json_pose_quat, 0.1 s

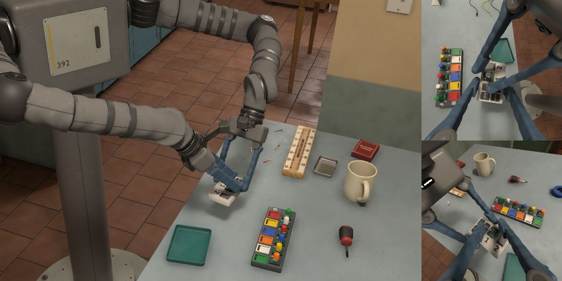R 571 168 132, 25 62 -74, 93 -38 0, 32. L 549 182 109, 21 -49 -85, -92 -38 0, 58. Camera 1327 -534 940, -64 53 -56, 61 79 4
{"right": {"position": [0.571, 0.168, 0.132], "rotation": [0.202, -0.775, -0.521, -0.297], "gripper": 0.032}, "left": {"position": [0.549, 0.182, 0.109], "rotation": [0.152, 0.798, -0.536, 0.231], "gripper": 0.058}}

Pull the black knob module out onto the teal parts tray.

{"right": {"gripper": 0.000}, "left": {"position": [0.549, 0.182, 0.110], "rotation": [0.152, 0.798, -0.535, 0.231], "gripper": 0.049}}
